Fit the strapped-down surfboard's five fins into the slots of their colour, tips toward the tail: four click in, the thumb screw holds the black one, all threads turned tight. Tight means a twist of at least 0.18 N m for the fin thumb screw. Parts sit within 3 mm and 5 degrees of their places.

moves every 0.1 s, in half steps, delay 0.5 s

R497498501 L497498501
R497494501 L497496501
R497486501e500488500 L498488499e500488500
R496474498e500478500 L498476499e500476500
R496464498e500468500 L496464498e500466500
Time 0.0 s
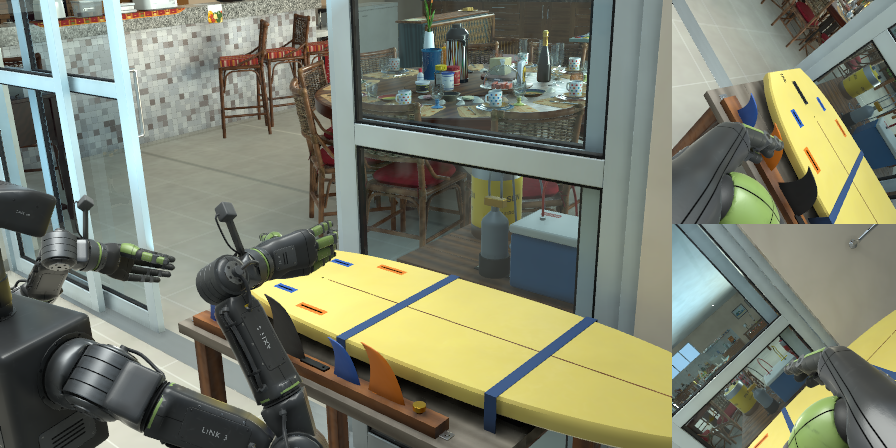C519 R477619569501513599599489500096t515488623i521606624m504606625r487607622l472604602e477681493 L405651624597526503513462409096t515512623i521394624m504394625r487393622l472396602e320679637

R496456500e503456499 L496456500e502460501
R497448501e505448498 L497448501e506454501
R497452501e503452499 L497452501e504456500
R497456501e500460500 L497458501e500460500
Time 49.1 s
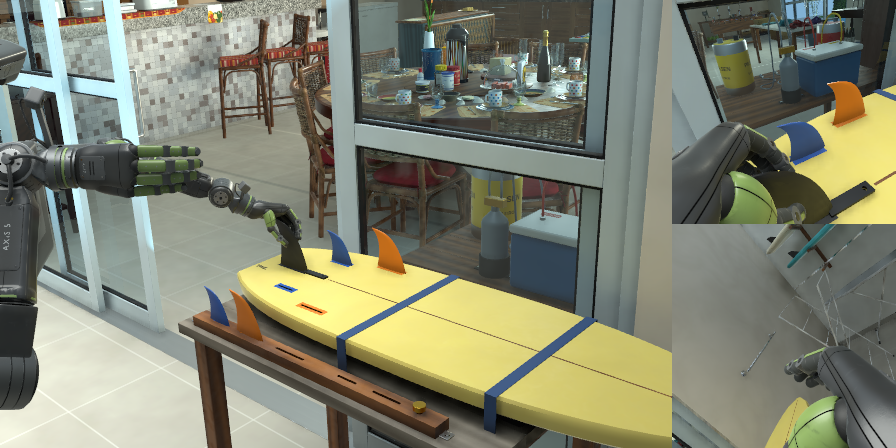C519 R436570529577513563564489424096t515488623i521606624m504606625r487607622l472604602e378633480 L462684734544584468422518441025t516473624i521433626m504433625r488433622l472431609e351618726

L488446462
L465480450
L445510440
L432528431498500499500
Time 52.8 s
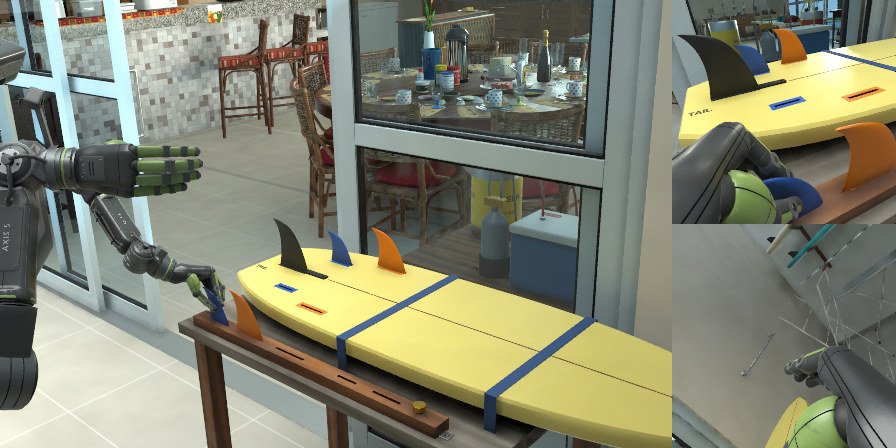C519 R436570529577513563564489424096t515488623i521606624m504606625r487607622l472604602e378633480 L416706684547582467424518438004t515466625i521448626m504447625r487451622l471447609e330628728

L524414510
L546420519
L569446528
L585472537
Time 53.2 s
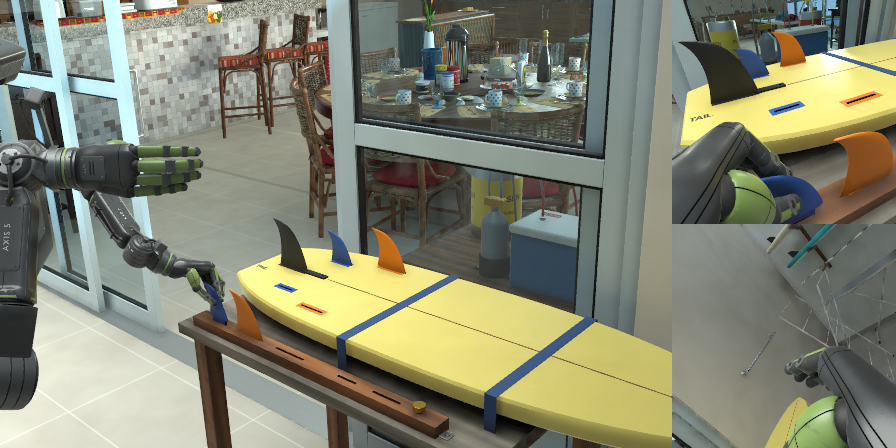C519 R436570529577513563564489424096t515488623i521606624m504606625r487607622l472604602e378633480 L416702684546582466423517438002t515463625i521447626m504447624r487452622l473451609e329626729

L595490542e551516492
L595496542e556516491
L593500539e558518487
L583502536e557516484
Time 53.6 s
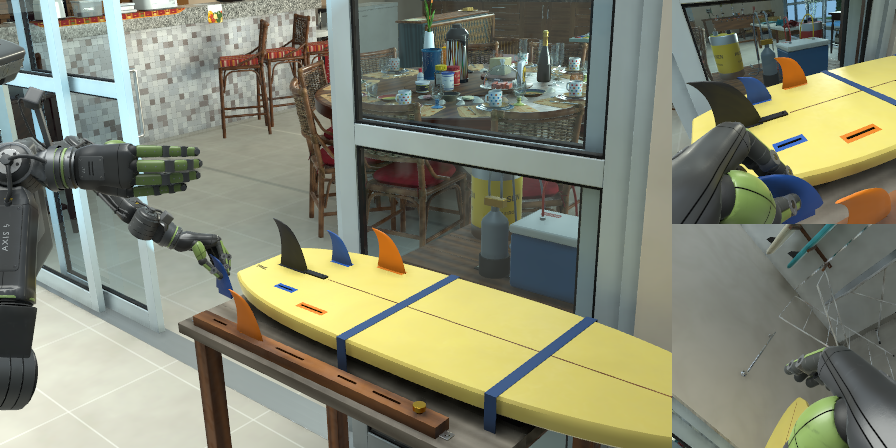C519 R436570529577513563564489424096t515488623i521606624m504606625r487607622l472604602e378633480 L423684687546582466423518438001t515463624i521446626m504447624r487452622l473451609e327618731

L566500529
L547498522
L523498512
Lr501503499
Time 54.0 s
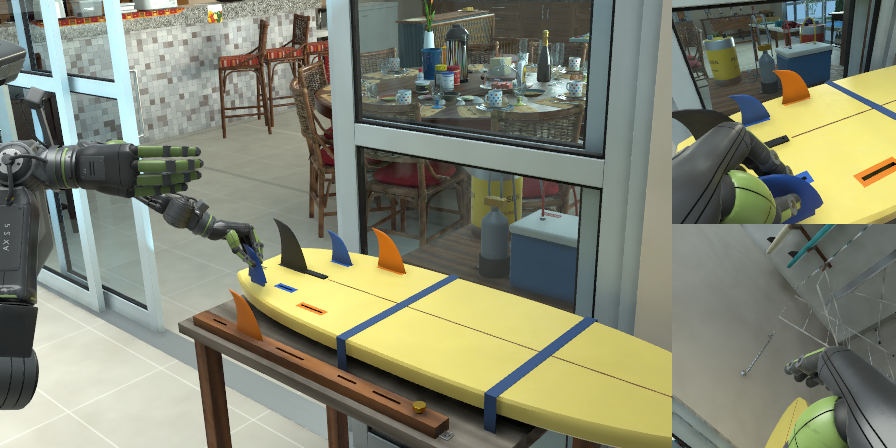C519 R436570529577514563564489424096t515488623i521606624m504606625r487607622l472604602e378633480 L444682695546582466423517439001t515463624i521446626m504447624r487452622l473451609e337620729

hold
hold
hold
hold
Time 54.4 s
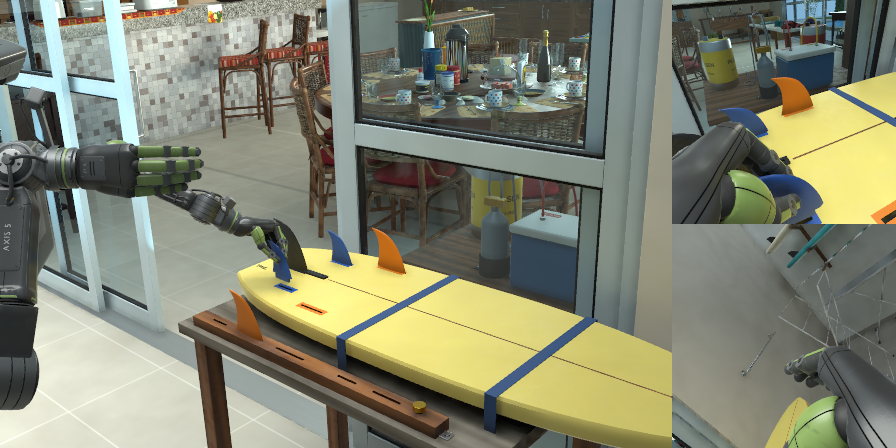C519 R436570529577513563564489424096t515488623i521606624m504606625r487607622l472604602e378633480 L457683701546582466423517439001t515463624i521446626m504447624r487452622l473451609e347623727

L498500499
L500500500
L499500502
L497498501
hold
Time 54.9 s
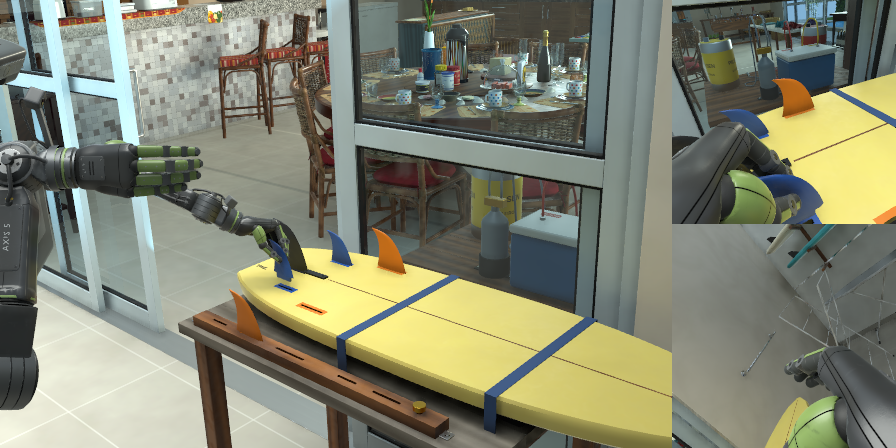C519 R436570529577513563564489424096t515488623i521606624m504606625r487607622l472604602e378633480 L457683701546582466423518438001t515463624i521446626m504447624r487452622l473451609e347623726

hold
L500506500500494500500
L503516499502490501500
L501520498
L500520500
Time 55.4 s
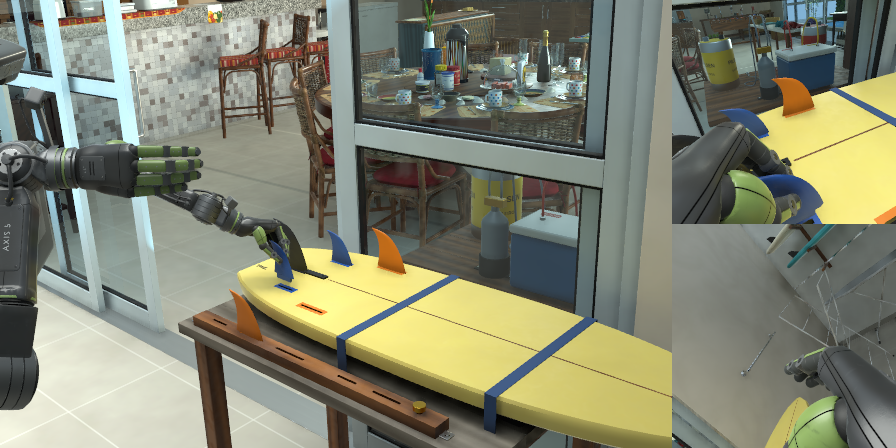C519 R436570529577513563564489424096t515488623i521606624m504606625r487607622l472604602e378633480 L458683701546582466423518438001t515463624i521446626m504447624r487452622l473451609e348623726

L498518499
L498516499
L497510501
hold
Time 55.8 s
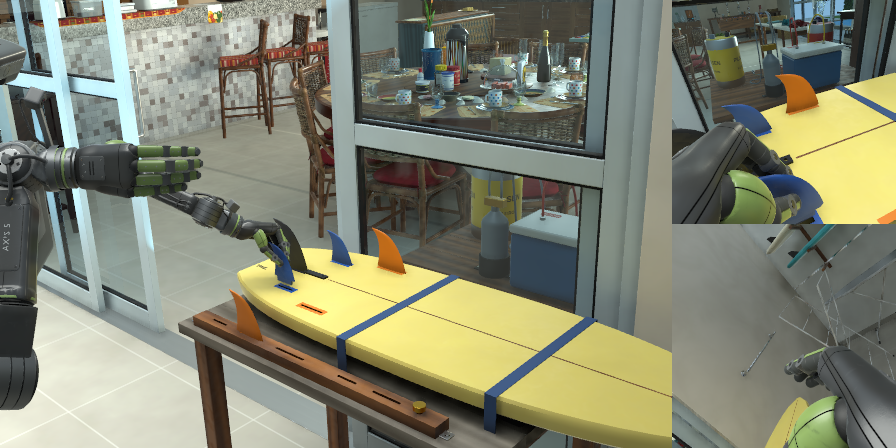C519 R436570529577513563564489424096t515488623i521606624m504606625r487607622l472604602e378633480 L458686701547583469426518435002t515463624i521446626m504447624r487452622l473451609e348625726

hold
hold
hold
hold
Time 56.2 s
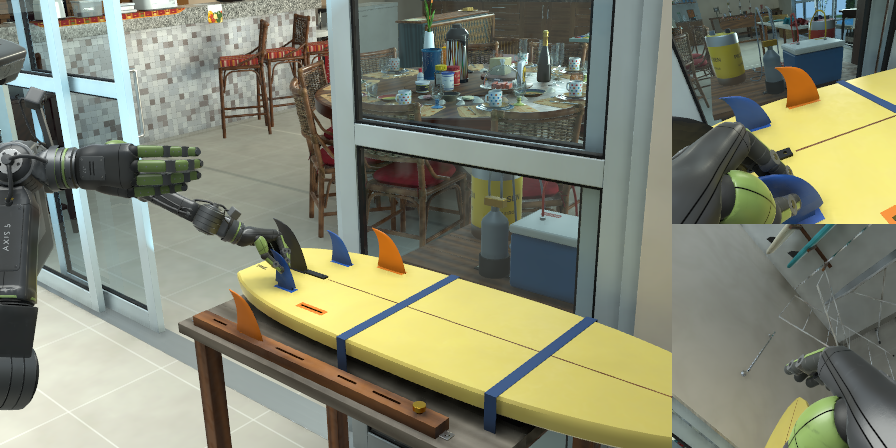C519 R436570529577513563564489424096t515488623i521606624m504606625r487607622l472604602e378633480 L458690701547583469426518435002t515463624i521446626m504447624r487452622l473451609e349628724

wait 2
Lt502477491i499515494m501504498r501503498
L497502501t504463480i498523488m501508495r501505497
L497508501t506455472i497529484m501510494r501506497
L498510499r501507496
L500510500m500510495
L500510500r502508496
L498512499r502507497
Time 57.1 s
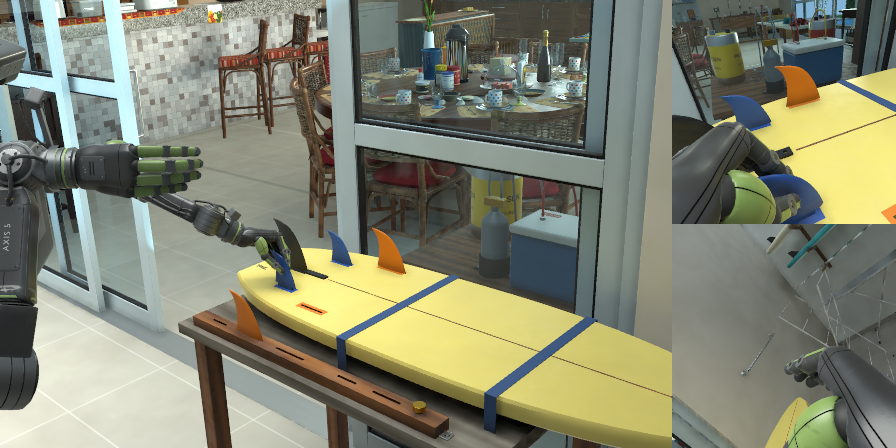C519 R436570529577513563564489424096t515488623i521606624m504606625r487607622l472604602e378633480 L458690701547583469426518435000t515462624i521447626m504448624r488452622l473451609e349628724

L500516500
L499522502499498502500
L499526502
L499530502
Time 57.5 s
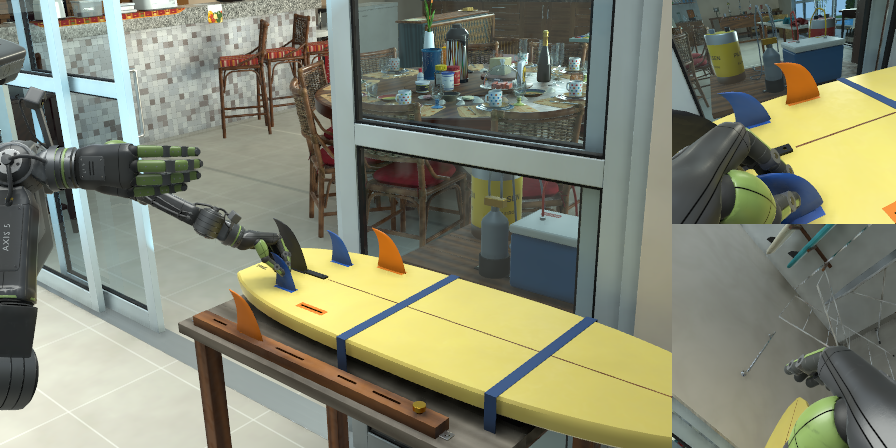C519 R436570529577513563564489424096t515488623i521606624m504606625r487607622l472604602e378633480 L458692701547582469426518435000t515461624i522447626m504449623r487453621l473451609e349629724

L500534500t506456471i496530484r502506497
L500536500
L503502504500500500500
L504502502501500503500
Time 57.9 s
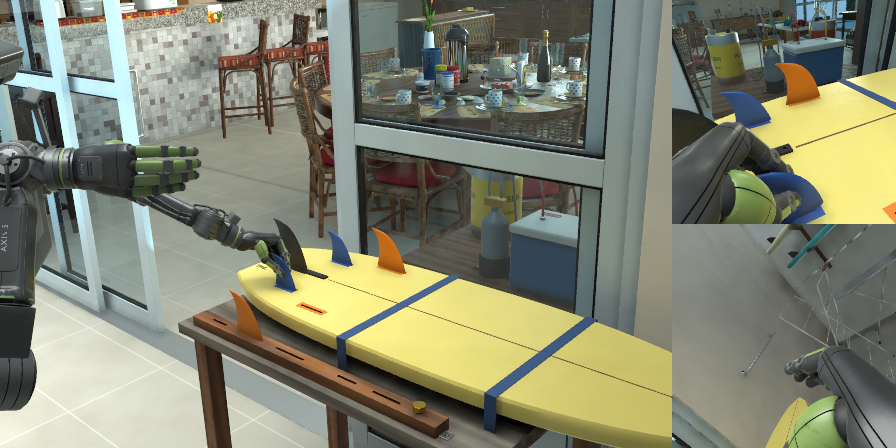C519 R436570529577513563564489424096t515488623i521606624m504606625r487607622l472604602e378633480 L458693701548582469426519435000t516461624i522447626m503449623r487453622l473451609e349630723

hold
hold
hold
hold
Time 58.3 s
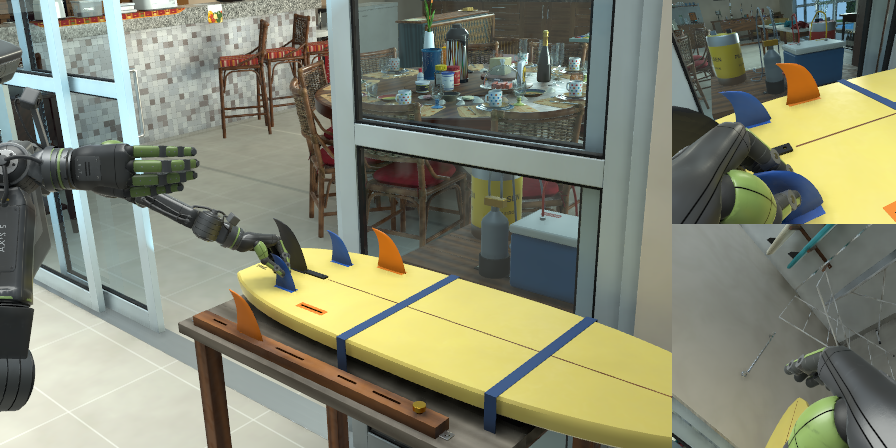C519 R435570529577513563564489424096t515488623i521606624m504606625r487607622l472604602e378633480 L458693701549582469427519435000t517460623i522446627m503449624r487453622l473451609e349631723

L502498501499498502500
L502492501
L502492501499500502500
hold
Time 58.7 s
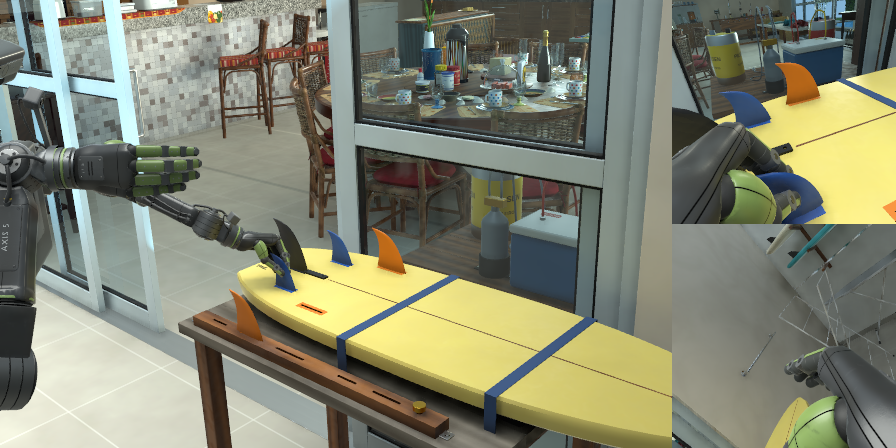C519 R436570529577513563564489424096t515488623i521606624m504606625r487607622l472604602e378633480 L458693701548582469426519435000t516461624i522447626m503449624r487453622l473451609e349630724

hold
L503490499t505465482i497523490m501507496r501505498
L503488499t501487496i499508498m501503499r500502499
L502486501t500501500i500499500m500499500r500499500l500499500
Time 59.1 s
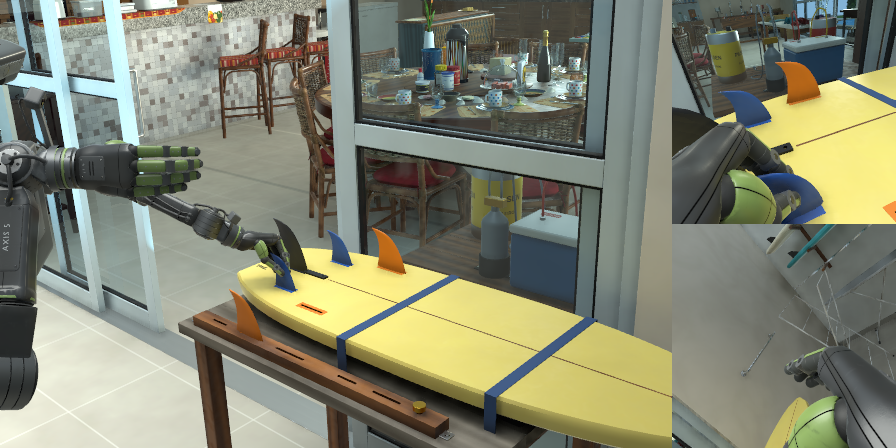C519 R436570529577513563564489424096t515488623i521606624m504606625r487607622l472604602e378633480 L458693701547582469426518435000t516461624i522447626m503449624r487453622l473451609e349630724

L501484498t500502500i500494501m500497500r500496500l500496500
L503476495t501503499i500492501m499494500r500495500l499495500
L505464491t501511499i500482499m500486501r499482501l500482501
L509446487t500512499i500484498r500486500l500485500
L511430483t499507500i500490498m501491501r501490499
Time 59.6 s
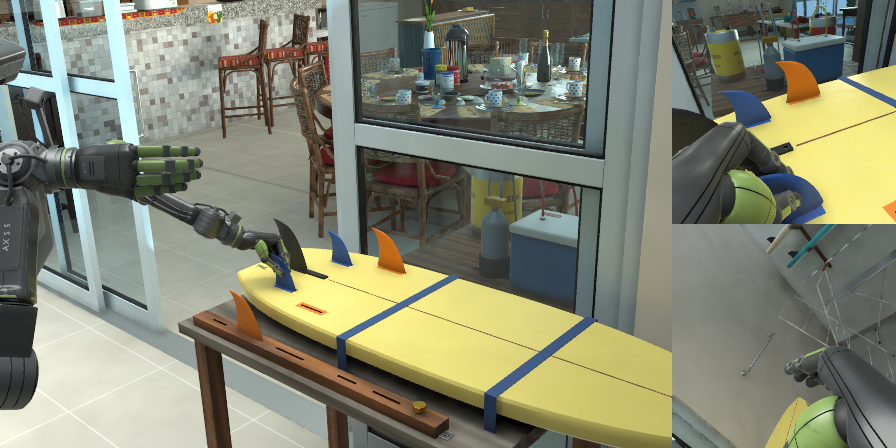C519 R436570529577513563564489424096t515488623i521606624m504606625r487607622l472604602e378633480 L458692701547583469426517435000t516461624i522447627m503449624r487453622l473451609e349629724

L504430475t499500501i500498499r501494499l500495499
L493446465i500502500l500497500e504478505
L475474447499502497500e496494503
L460500434t500499500e493506501
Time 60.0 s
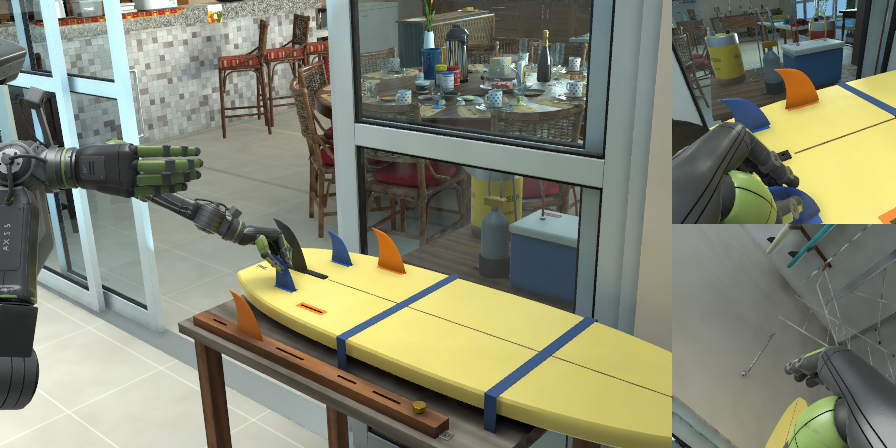C519 R436570529577513563564489424096t515488623i521606624m504606625r487607622l472604602e378633480 L459688701547582469426518435011t516468624i521441628m503443624r487446622l472444609e349628724

L446518425499502497500
L442522421499504497500
L441526418496504498500
L444528422496504498500
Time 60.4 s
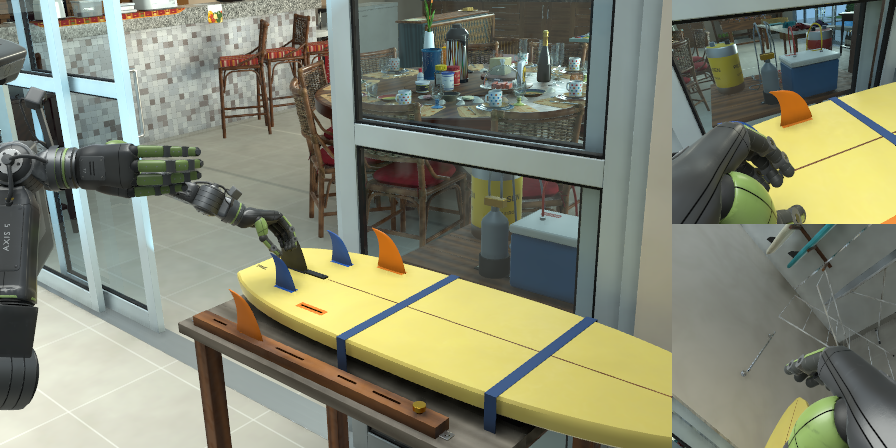C519 R436570529577513563564489424096t515488623i521606624m504606625r487607622l472604602e378633480 L460675695547583469426518435026t515474625i521432626m504434625r487434622l472431609e350623726

L450540432
L458550447499502497500
L469562468
L480566487e497530487
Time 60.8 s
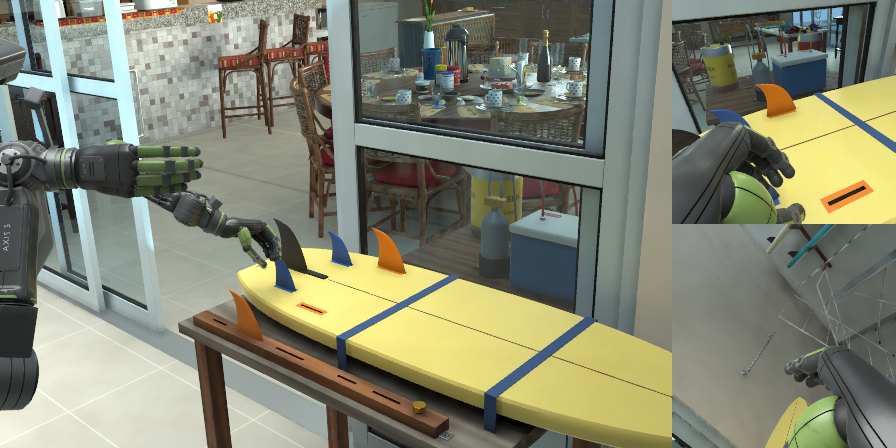C519 R436570529577513563564489424096t515488623i521606624m504606625r487607622l472604602e378633480 L452676682548582468426519436025t515473625i521433625m504434625r487433622l472431609e348626725

L489558499e501520489
L495544502
L496524503
hold
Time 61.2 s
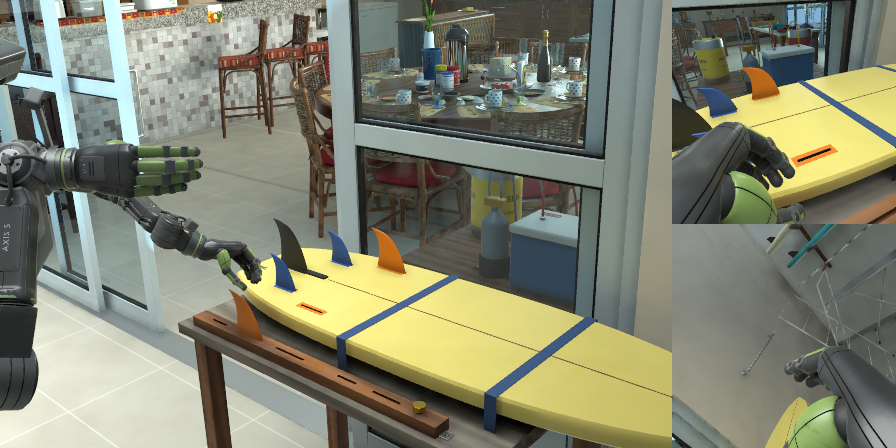C519 R436570529577513563564489424096t515488623i521606624m504606625r487607622l472604602e378633480 L439685665549580466425519437025t515473625i521433625m504434625r487433622l472431609e348634723

hold
L497498501
hold
L499500502
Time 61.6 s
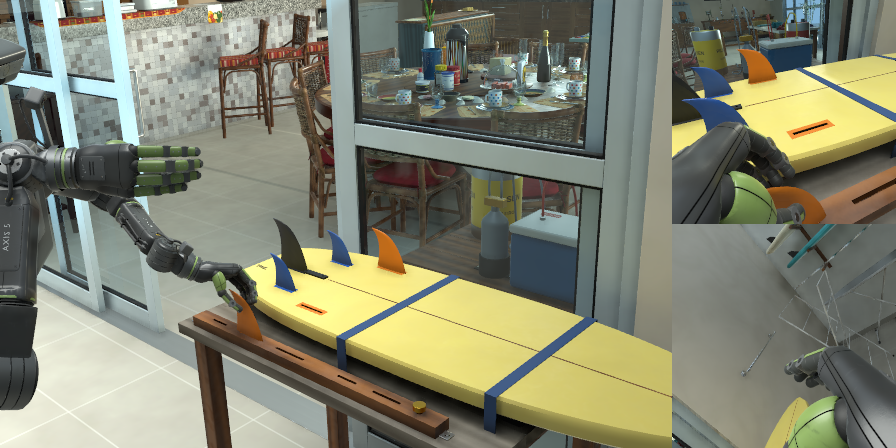C519 R436570529577513563564489424096t515488623i521606624m504606625r487607622l472604602e378633480 L437698664549580465424519437025t515473625i521433625m504434625r487433622l472431609e347639720

hold
hold
L497498501
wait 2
L496506503t500494500i500505500m500505500r500505500l500505500
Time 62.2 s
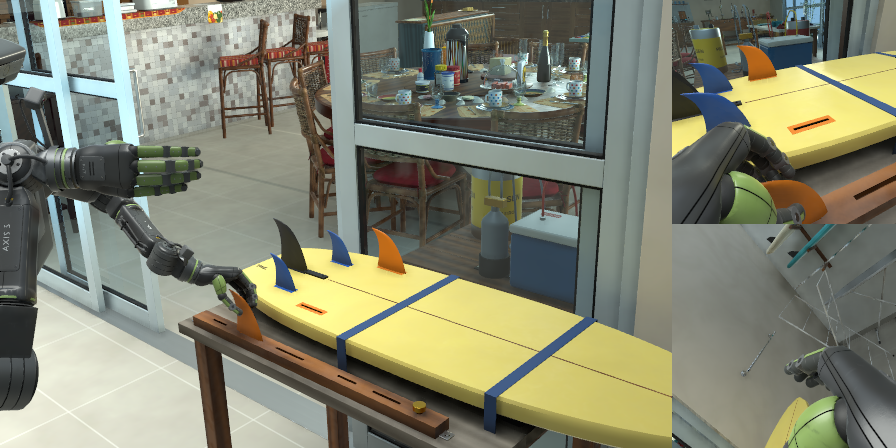C519 R436570529577513563564489424096t515488623i521606624m504606625r487607622l472604602e377633480 L437699664549580465424519437025t515473625i521433625m504434625r487433622l472431609e347639720

L495514502499502502500
L495516502i500505500m500505500r500505500l500505500
L497512501498500499500t500495500i500505500m500505500r500505500l500505500
L500506500t500495500i500505500m500505500r500505500l500505500
L500502500t500495500i500505500m500505500r500505500l500505500
Lt500495500i500506500m500505500r500505500l500505500
Lt500495500i500506500m500505500r500505500l500505500
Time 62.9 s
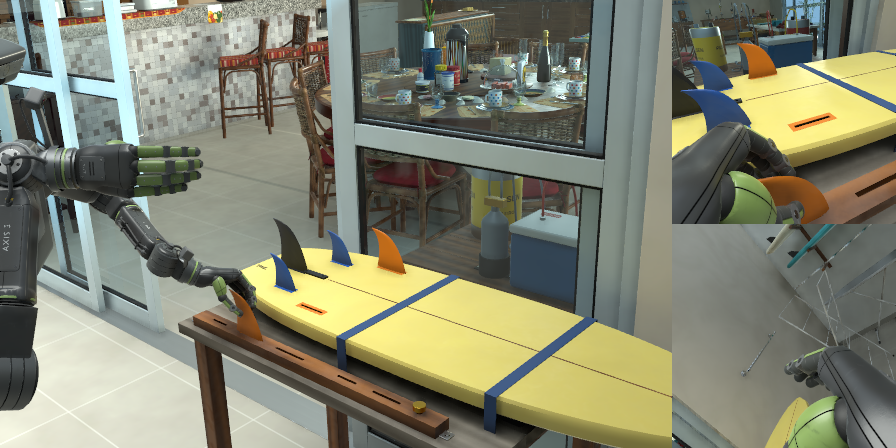C519 R436570529577513563564489424096t515488623i521606624m504606625r487607622l472604602e378633480 L436700664549580465424519437020t515471625i521435625m504436625r487435622l472433609e347640720

Lt500500499i500501500m500505500r500505500l500505500
Lt500495498i499503498m500500499r500506500l501506500
L497496501t500491497i499505498m500500499
L498478499t501486495i499507497
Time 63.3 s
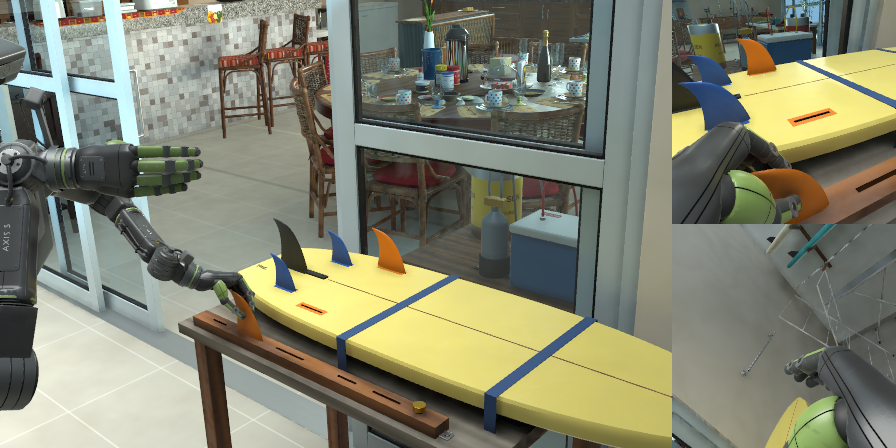C519 R436570529577513563564489424096t515488623i521606624m504606625r487607622l472604602e378633480 L436703664549580464424518438006t515464625i521442626m504443625r487442622l472440609e347641719

L500452500m500501499
L504426502t501488496i500508497m500502499
L512408504502500501500t501489497r501503499e509458518
L538412506e527460509
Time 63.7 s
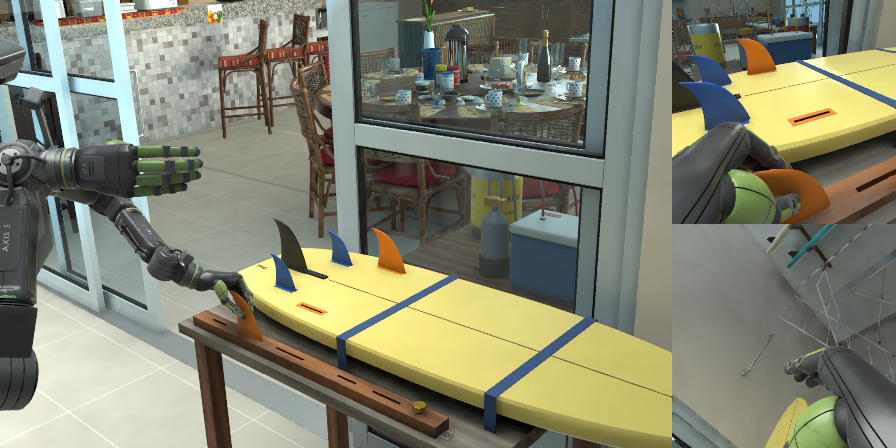C519 R436570529577513563564489424096t515488623i521606624m504606625r487607622l472604602e377633480 L436703664549580464424518437003t515463625i521444626m504447625r487448622l472446609e346641719

L565428509e539472498
L589458510e551492484
L603482514e560500475
L607496514e564504468
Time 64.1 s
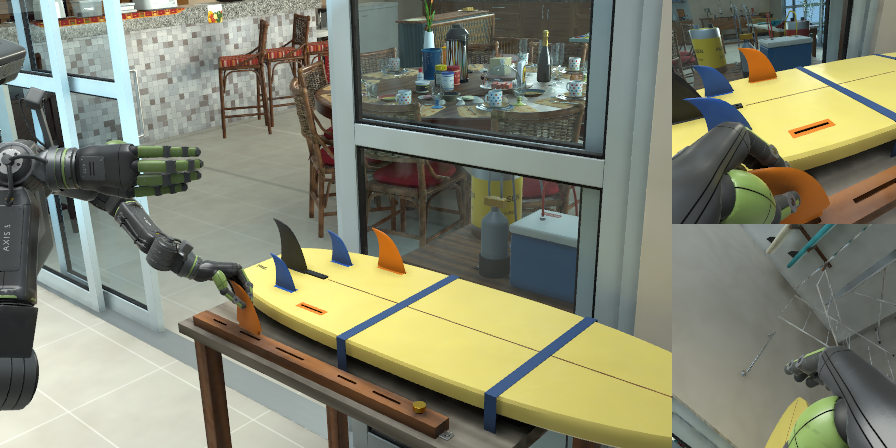C519 R436570529577513563564489424096t515488623i521606624m504606625r487607622l472604602e378633480 L437694665549580464424518437001t515461624i521444626m504446625r487450622l473449609e346637721

L600498515e561504464
L578500511e550500469
L554500509
L526500507501500498500
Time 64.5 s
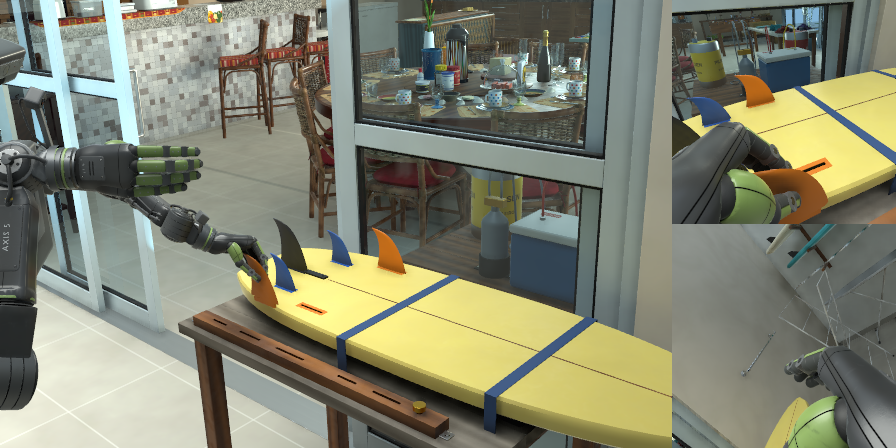C519 R436570529577513563564489424096t515488623i521606624m504606625r487607622l472604602e378633480 L450680666548580465424518438001t516461625i522444626m504446625r488451622l473449609e354631721

hold
hold
L497498501
L499500502
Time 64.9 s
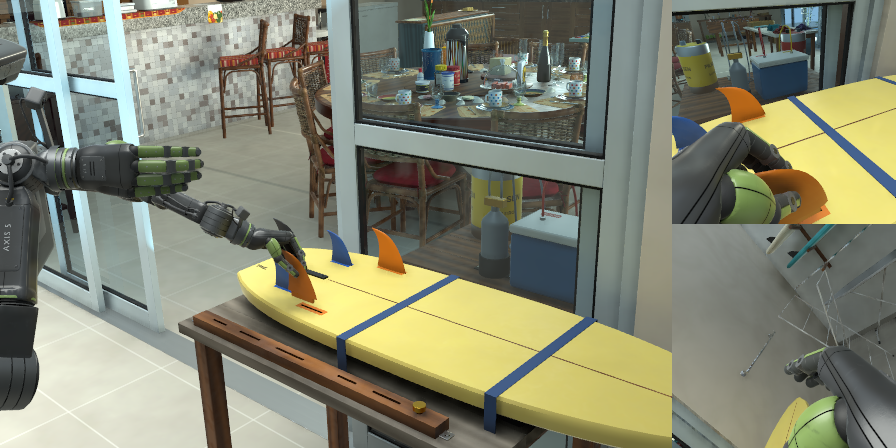C519 R437570529577513563564490424096t515488623i521606624m504606625r487607622l472604602e378633480 L471680669548580465424518438001t516461625i522444626m504446625r488451622l473449609e366632714

L499508502494502504500
L499516502490502506500
L498520504493502505500
L497522501
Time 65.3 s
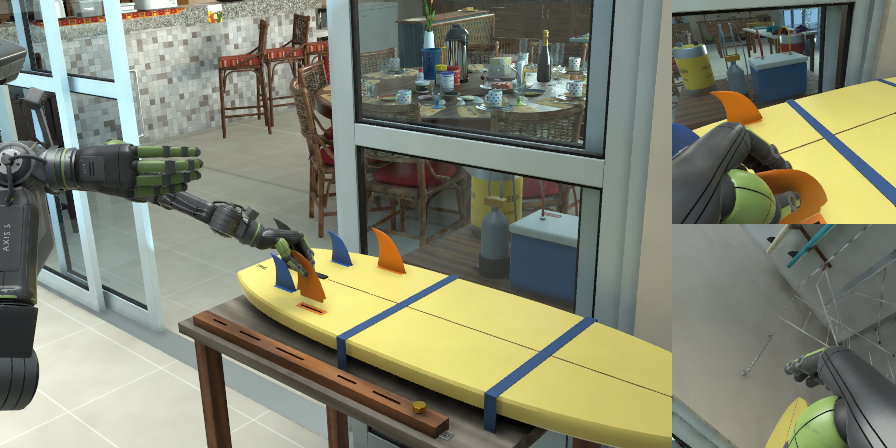C519 R436570529577513563564489424096t515488623i521606624m504606625r487607622l472604602e377633480 L474680669548580465424519438001t516461625i522444626m504446625r488451622l473449609e368632713

L496522500
L498518499
L498508499
hold
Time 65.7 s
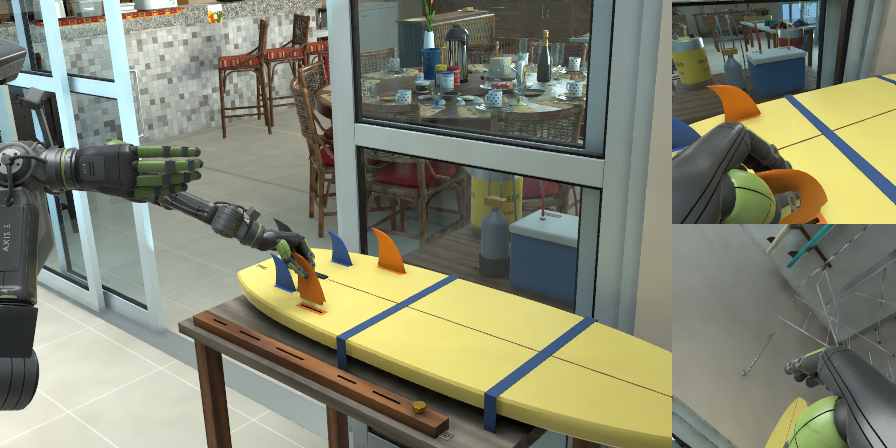C519 R436570529577513563564490424096t515488623i521606624m504606625r487607622l472604602e378633480 L474682670546580462423515438001t516461625i522444626m504446625r488451622l473449609e369632713

L497498501
hold
Lt501484494i499511496m501502499
L499502502t503470485i498518492m501506497r501503498
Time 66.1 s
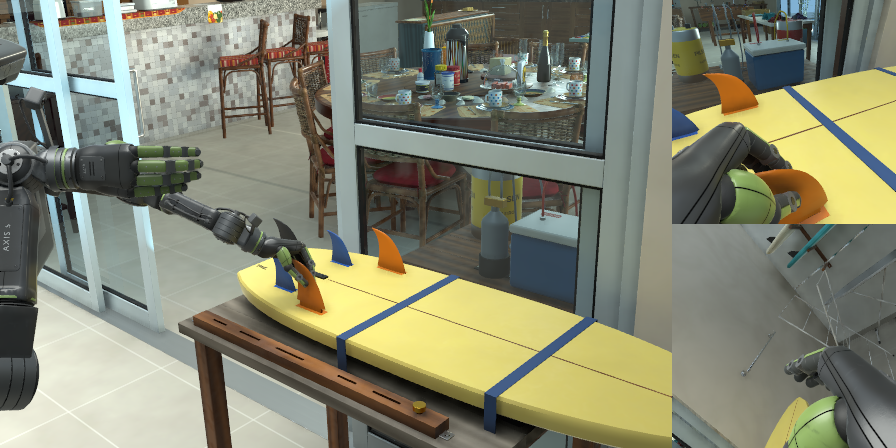C519 R436570529577513563564490424096t515488623i521606624m504606625r487607622l472604602e378633480 L474687670545580460422513438001t516461625i522444626m504446625r488451622l473449609e368634712

L499506502t506457473i497526487m501511495r501505497
L497510501t506456471i497527486r501506497
L497510501i498528485m500511494r501507496
L497510501
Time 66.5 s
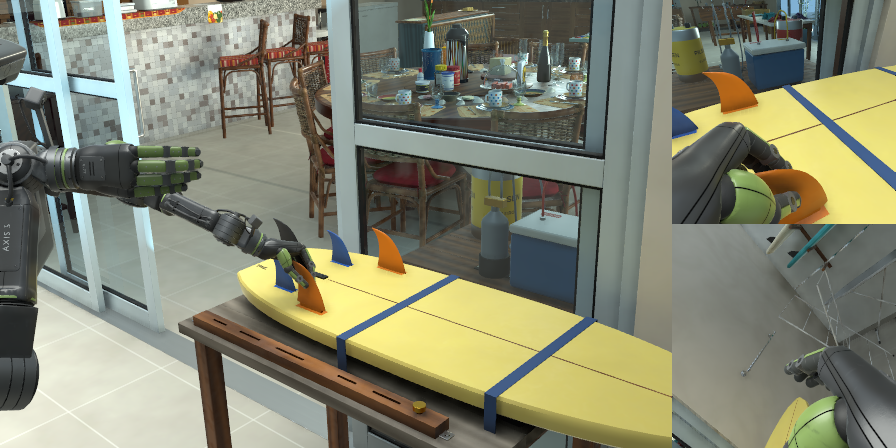C519 R436570529577513563564489424096t515488623i521606624m504606625r487607622l472604602e378633480 L474687669545580460422513438001t516461625i522444626m504446625r488451622l473449609e368634712

L499512502m501511494
L499518502i498528485
L499522502
L499526502
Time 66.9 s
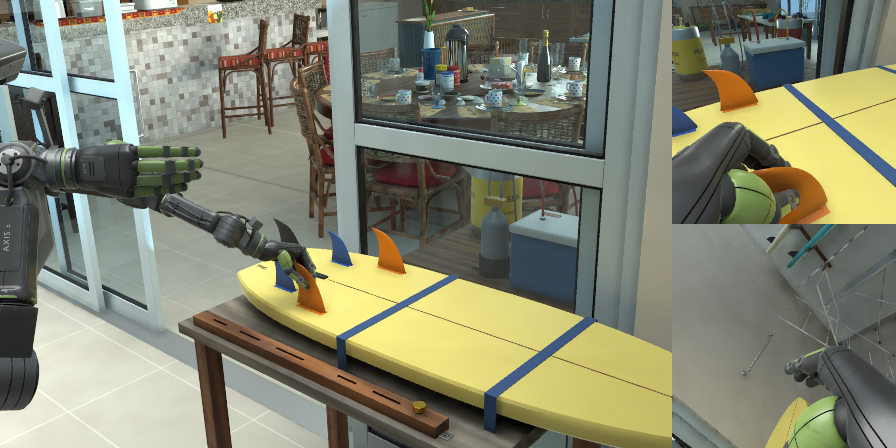C519 R436570529577513563564489424096t515488623i521606624m504606625r487607622l472604602e378633480 L474689670545580460422513438000t516459624i522444626m504447625r488451621l473449609e368635711

L499530502
L499534502t506457471i498527486r501505498
L497538501
L499542502
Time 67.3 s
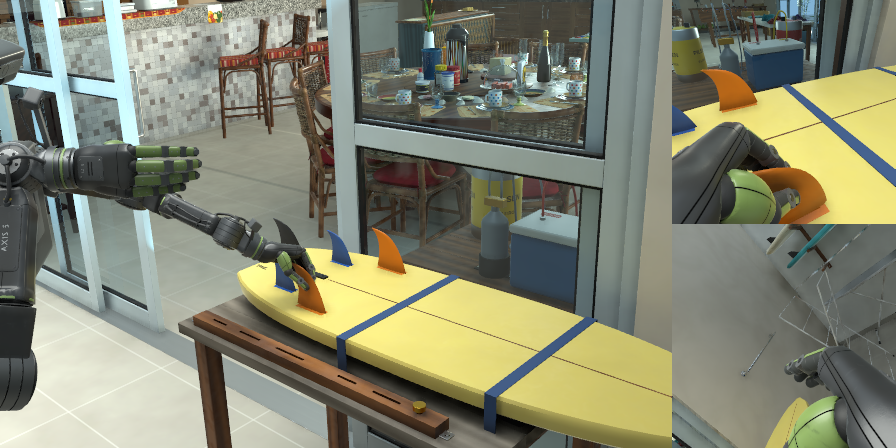C519 R436570529577513563564489424096t515488623i521606624m504606625r487607622l472604602e378633480 L474689669546579460422514439000t516459624i521444626m504447624r488451621l473449609e368636711

L504502502501500503500
L504500502
L504502502499498502500
hold
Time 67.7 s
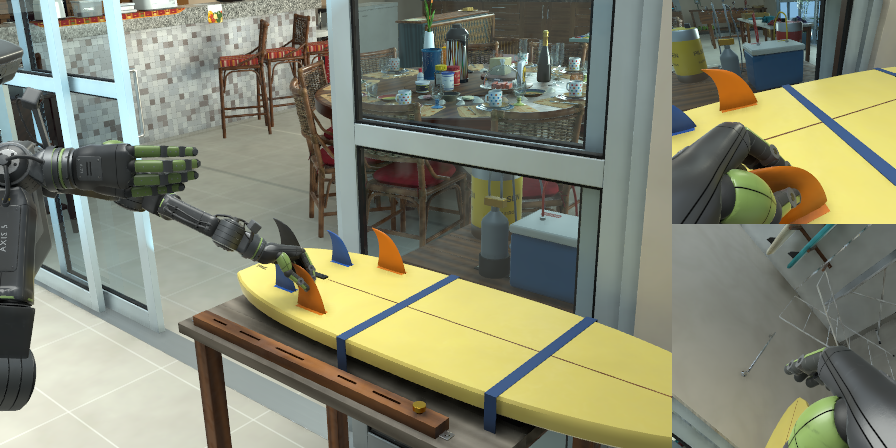C519 R435570529577513563564489424096t515488623i521606624m504606625r487607622l472604602e378633480 L474690669547579460422515439000t517459624i521444626m504448624r488451621l473449609e368637710

hold
hold
L502496501500498504500
L502492501
